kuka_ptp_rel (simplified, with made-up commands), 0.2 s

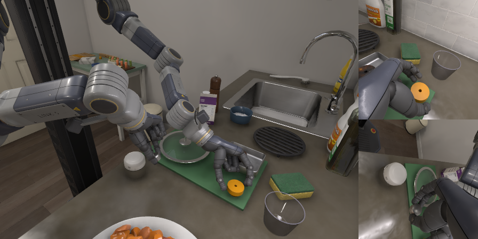R joints 29 54 -58 74 76 -90 -105, 532 -92 113, 40 11 -91, -61 77 -18, 19, tips 16 28 124, 24 62 126, 6 62 125, -10 43 56, -22 42 51. L joints 3 56 -77 45 -1 -46 138, 726 8 46, 53 -48 -70, -67 -74 0, 54, tips 15 -11 125, 24 -80 125, 6 -80 126, -10 -40 66, -21 -39 59. Torso joints 712. Base. Camera 806 -384 461, -48 71 -52, 82 57 2

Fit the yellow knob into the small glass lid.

R: GRIP(3.6)
L: PTP_REL {A1 -0.17, A2 -0.36, A3 -0.02, A4 -0.74, A5 -0.33, A6 1.07, A7 0.10}
L: GRIP(45.5)
L: SET_thumb({thumb_x 0.0, thumb_y -1.8, thumb_z 0.0})
L: SET_index({index_x 0.0, index_y 2.7, index_z 0.0})
L: SET_middle({middle_x -0.8, middle_y 2.4, middle_z 0.0})
